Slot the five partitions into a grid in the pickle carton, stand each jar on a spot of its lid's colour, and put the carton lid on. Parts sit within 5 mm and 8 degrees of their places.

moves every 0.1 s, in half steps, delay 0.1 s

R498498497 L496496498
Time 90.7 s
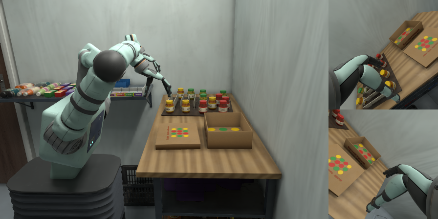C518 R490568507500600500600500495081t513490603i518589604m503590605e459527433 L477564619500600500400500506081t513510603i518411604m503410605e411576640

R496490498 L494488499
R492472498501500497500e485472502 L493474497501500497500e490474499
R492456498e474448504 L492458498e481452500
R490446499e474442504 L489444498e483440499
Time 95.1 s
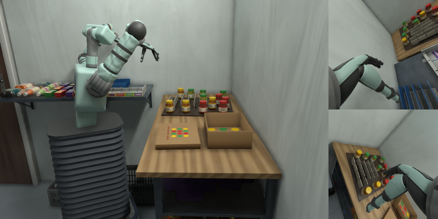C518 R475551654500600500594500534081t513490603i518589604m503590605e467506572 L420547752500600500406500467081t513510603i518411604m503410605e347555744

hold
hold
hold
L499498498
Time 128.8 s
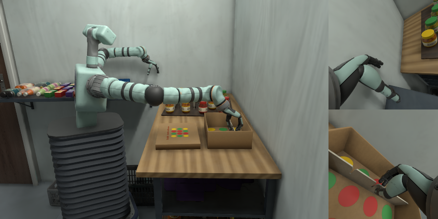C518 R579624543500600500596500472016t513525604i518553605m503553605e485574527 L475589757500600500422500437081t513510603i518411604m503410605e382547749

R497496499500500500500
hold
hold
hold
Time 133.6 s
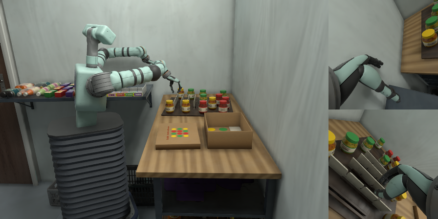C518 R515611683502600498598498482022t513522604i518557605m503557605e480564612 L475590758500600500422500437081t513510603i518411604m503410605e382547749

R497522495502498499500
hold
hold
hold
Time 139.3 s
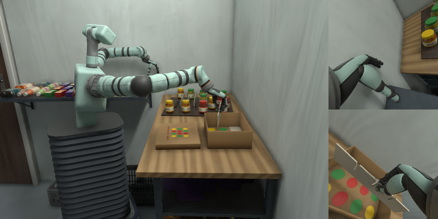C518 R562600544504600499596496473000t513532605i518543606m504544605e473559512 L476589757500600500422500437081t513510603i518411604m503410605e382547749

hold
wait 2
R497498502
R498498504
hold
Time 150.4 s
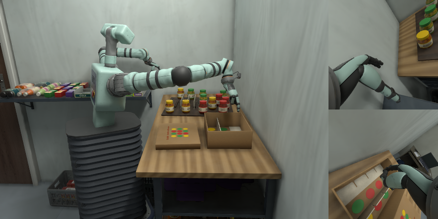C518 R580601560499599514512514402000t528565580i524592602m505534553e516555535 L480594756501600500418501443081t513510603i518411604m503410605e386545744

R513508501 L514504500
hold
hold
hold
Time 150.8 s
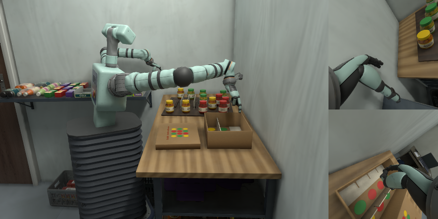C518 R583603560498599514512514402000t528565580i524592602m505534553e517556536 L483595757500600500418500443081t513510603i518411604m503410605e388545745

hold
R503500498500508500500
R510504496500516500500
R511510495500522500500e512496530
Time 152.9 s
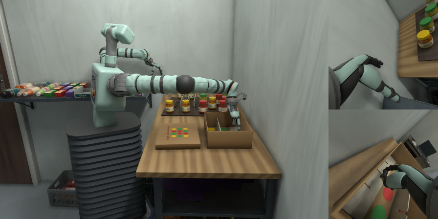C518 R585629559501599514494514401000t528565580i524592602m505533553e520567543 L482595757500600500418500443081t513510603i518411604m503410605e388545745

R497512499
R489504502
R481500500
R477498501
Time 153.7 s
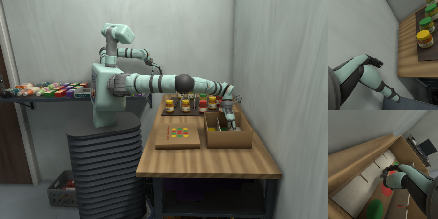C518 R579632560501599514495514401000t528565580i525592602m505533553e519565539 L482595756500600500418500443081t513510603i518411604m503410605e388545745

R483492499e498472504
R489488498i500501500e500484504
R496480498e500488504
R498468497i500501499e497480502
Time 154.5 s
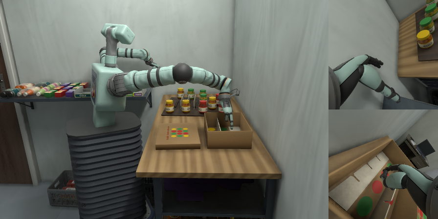C518 R576622560501599514494514401000t528565580i525593602m505533553e517553538 L482595757500600500418500443081t513510603i518411604m503410605e388545745

hold
hold
hold
hold
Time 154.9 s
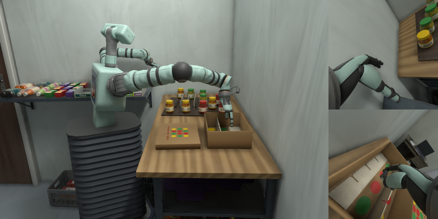C518 R576620560501599514494514401000t528565580i524592602m505534553e516551538 L482595757500600500418500443081t513510603i518411604m503410605e388545745

hold
R498496497
hold
hold
R499498498
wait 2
R508506497500496493500
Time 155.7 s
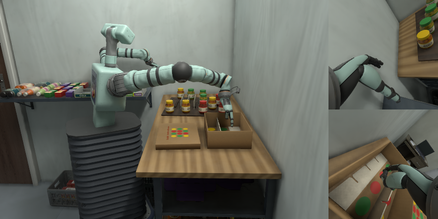C518 R576620559501599514494514401000t528565580i524592602m505533553e516551538 L482595757500600500418500443081t513510603i518411604m503410605e388545745

R519516497501490483500
R530524495501488476500
R533528493502486473500
R532530494503486475500
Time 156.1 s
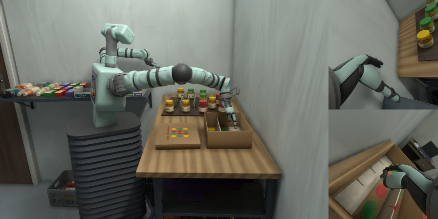C518 R580624559511598514502514401000t528565580i525592602m505534553e516553537 L482595757500600500418500443081t513510603i518411604m503410605e388545745

R527530497502490480500
R515528498500494488500
R508522497
R503514498
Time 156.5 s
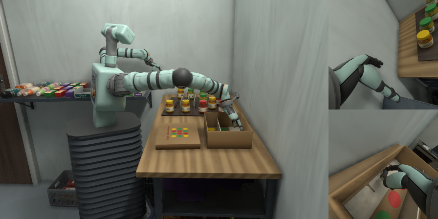C518 R587631558523596516512514402000t528565580i525592602m505534553e516558535 L482595756500600500418500443081t513510603i518411604m503410605e388545745

R499508498
R488504500
R481502500
R478500500i498499501
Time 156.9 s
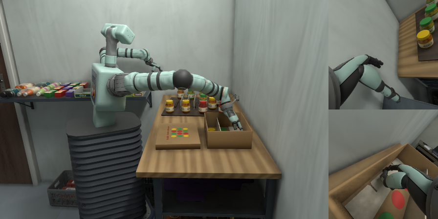C518 R587633559524596516512514402000t528565580i526593601m505534553e517559535 L482595757500600500418500443081t513510603i518411604m503410605e388545745

R478500502e496486498
R477500505i497498501e500464514
R476500503i497498501e503452527
R478500502i496498501e503446534
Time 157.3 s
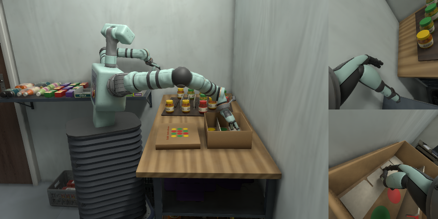C518 R583633559524596516512513402000t528565580i527595601m505534553e516555535 L482595756500600500418500443081t513510603i518411604m503410605e388545745

R480498498i496497501e502452537 Le503500501
R488498496i495496501e500472522
R493498497i496496501e502494511
Ri497496501
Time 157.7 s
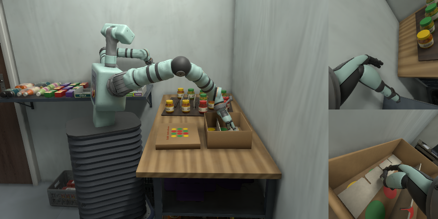C518 R579633559524596516512513402000t528565580i524594601m505533553e516545541 L482595757500600500418500443081t513510603i518411604m503410605e388545745

Ri498496502
R501498497i498496502
R511492498e501510494
R524486497e504518495
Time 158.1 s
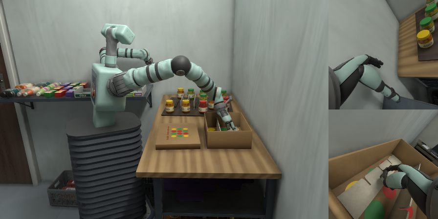C518 R579633559524596516512513402000t528565580i523592602m505534553e516544541 L482595757500600500418500443081t513510603i518411604m503410605e388545745

R535488492502502499500i501500500
R538498492502502499500i502502499
R527504497i502503499
R508512497
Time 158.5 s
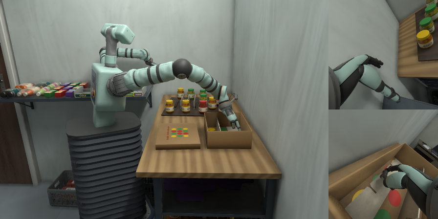C518 R586632558524596517511514402000t528565580i523590603m505534553e517548542 L482595756500600500418500443081t513510603i518411604m503410605e388545745

R493506500
R486500500
R483498499
R481498500
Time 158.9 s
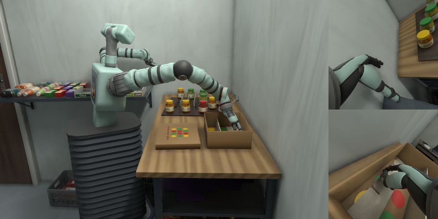C518 R586634558524596517511514402000t528565580i524593602m505534553e518550543 L482595757500600500418500443081t513510603i518411604m503410605e388545745

R483498499
R484498501
R482498502
R484498501
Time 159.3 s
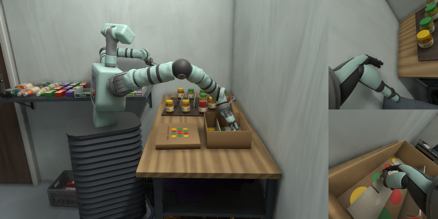C518 R583634559524596517511514402000t528565580i524593602m505534553e517548541 L482595757500600500418500443081t513510603i518411604m503410605e388545745

R490498499
Ri499500500
hold
hold
R499482498
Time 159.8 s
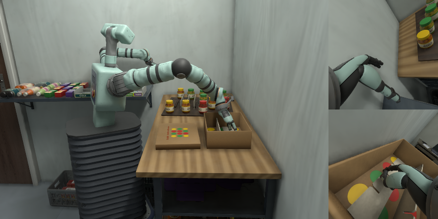C518 R581634559524596517511514402000t528565580i524593602m505534553e516547540 L482595757500600500418500443081t513510603i518411604m503410605e388545745

R501462497
R501440497i500499500
R499426498
R499418498
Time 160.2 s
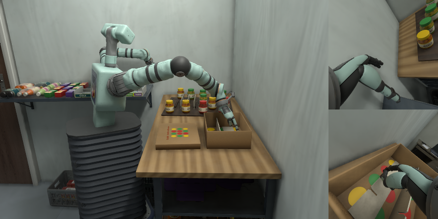C518 R581626559524596517511514402000t528565580i524593602m505534553e514544539 L482595756500600500418500443081t513510603i518411604m503410605e388545745

R498420497500498500500
R495438492498490501500
R494460487496480500500
R497480488494470502500
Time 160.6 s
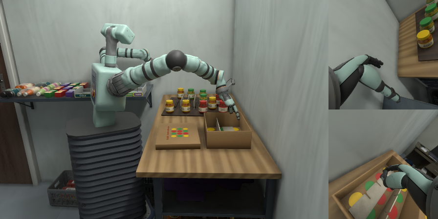C518 R581610558523596517514514402000t528565580i524592602m505534553e510537534 L482595757500600500418500443081t513510603i518411604m503410605e388545745

R496492490492466503500
R497496492492466503500
R497494492492464503500e490516473
R496494493491464501500
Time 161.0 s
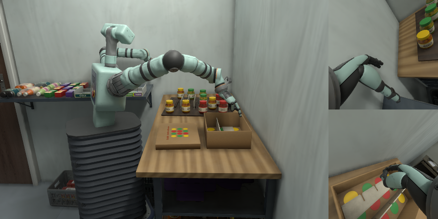C518 R580608556517597517538509408000t528565580i524592602m505534553e507537529 L482595756500600500418500443081t513510603i518411604m503410605e388545745

R495496492493466500500
R497496492494466502500
R497496492492464503500
R496498493492464503500
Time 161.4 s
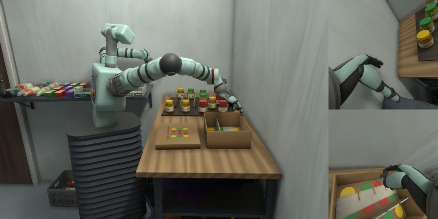C518 R580607554512598515561504421000t528565580i524592602m505534553e503540522 L482595756500600500418500443081t513510603i518411604m503410605e388545745

R496498493494466502500
R496498493494466502500
R496498493492464503500
R496498490492464503500
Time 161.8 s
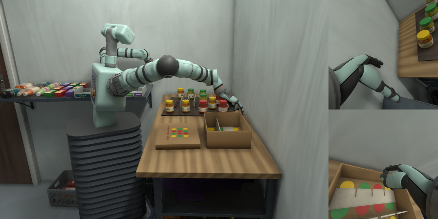C518 R579608553507599511580501441000t528565580i524592602m505534553e500541518 L482595756500600500418500443081t513510603i518411604m503410605e388545745

R497498492494466502500
R496496493494466502500
R496496493492466503500
R496498493491466501500
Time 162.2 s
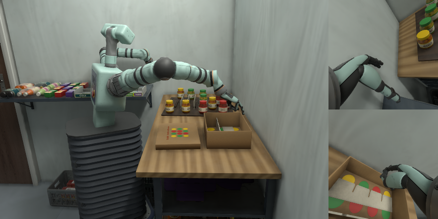C518 R579608552502600507593500464000t528565580i524592602m505533553e497543514 L482595756500600500418500443081t513510603i518411604m503410605e388545745

R497498495494468502500
R497496495496474500500
R495498496496480500500
R496498498498488501500
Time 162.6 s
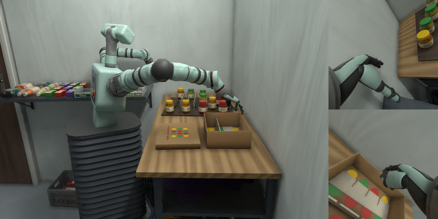C518 R578608550501600502599500487000t528565580i524592602m505534553e495544512 L482595756500600500418500443081t513510603i518411604m503410605e388545745

hold
hold
hold
Rt500495506i499500500m500500501
Rt497477520i495499501m500501503
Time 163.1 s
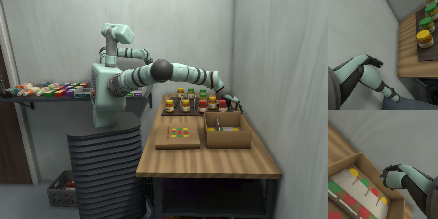C518 R578608550500600501600500493000t528565580i524592602m505534553e494544511 L482595756500600500418500443081t513510603i518411604m503410605e388545745

Rt492451527i491498502m500502506
Rt487436519i492497502m501501505
Rt488445506i494497501m500502506
Rt491464497m500502504
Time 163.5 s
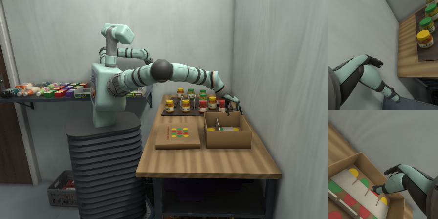C518 R578608550500600501600500493035t519515607i515590604m505535559e494544511 L482595756500600500418500443081t513510603i518411604m503410605e388545745

Ri498499500
hold
hold
R497500499t500508500i500495500
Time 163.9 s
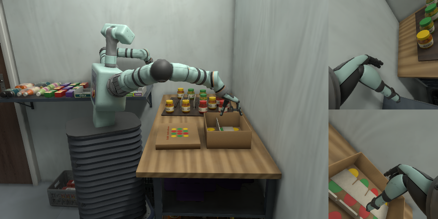C518 R578608550500600501600500493059t513490603i513586605m505537562e494544511 L482595756500600500418500443081t513510603i518411604m503410605e388545745

R497506502497500499500t500509499i500489493
R497512502t500508498e508496509
R497514499t500507494i500496493
R497508499t500505494i500501495
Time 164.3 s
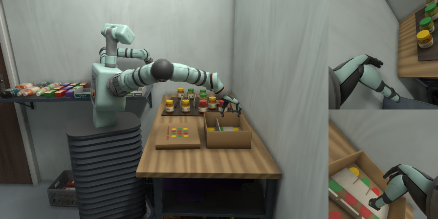C518 R578610550500600500600500493044t513499602i513574600m505537562e495544512 L482595756500600500418500443081t513510603i518411604m503410605e388545745

R497502499t500504500i500499500
Rt500503501i500496499m500500498
Rt499500499i500500499m501500500
R497500499i500501499m500500501
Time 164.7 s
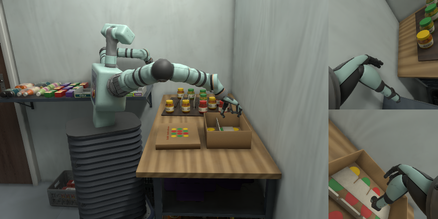C518 R578611550500600500600500493039t513504600i513573598m505537561e495544512 L482595756500600500418500443081t513510603i518411604m503410605e388545745

R499516498m500500501
R500532500501500502500
R500542500t500500499
R499544498499500503500
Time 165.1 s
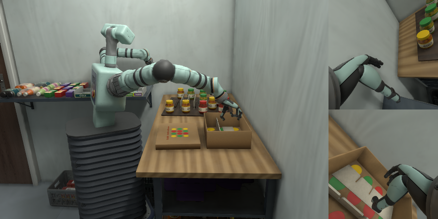C518 R578616550499600500600501493040t512504598i513575597m505537562e496545513 L482595756500600500418500443081t513510603i518411604m503410605e388545745

R497544499
R497544499501500502500
R497544499501500502500
R499542498501500502500
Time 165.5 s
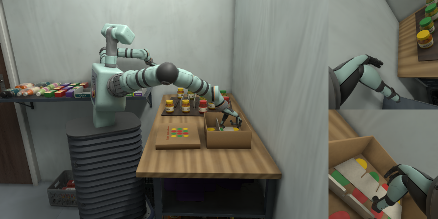C518 R578627550497600500600503493040t512504597i513575597m505537562e500548515 L482595756500600500418500443081t513510603i518411604m503410605e388545745

R500532500
R498520501
R497512499
R497508499500500500500
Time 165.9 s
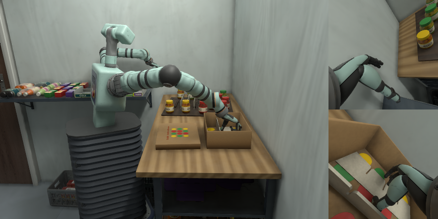C518 R578634550496600500600504493039t512504597i513575597m505537562e503551516 L482595756500600500418500443081t513510603i518411604m503410605e388545745

R497504499
hold
hold
R499506498t500502497i500497497
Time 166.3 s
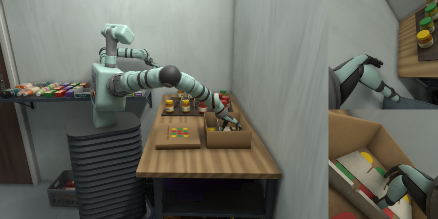C518 R578635550497600500600503493040t512504597i513575597m505537562e503551517 L482595756500600500418500443081t513510603i518411604m503410605e388545745

R499514498t500505494i500495494
Ri500495495
Rt500504497i500493498
Rt501506499i501493500
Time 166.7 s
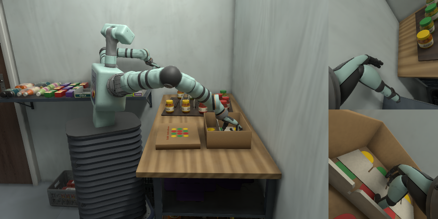C518 R578637550497600500600503493034t512508592i512572591m505537562e504552517 L482595757500600500418500443081t513510603i518411604m503410605e388545745

Rt500502500i500497500
Rt500504499i500495499m500500498
Ri501494499m500500497
hold
Rm500500497
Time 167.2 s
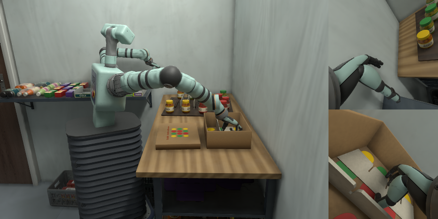C518 R578637550497600500600503493032t513510591i513571591m505537560e504552517 L482595757500600500418500443081t513510603i518411604m503410605e388545745

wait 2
Rm500500497
hold
R497496499
R497488499m500500498e500490504
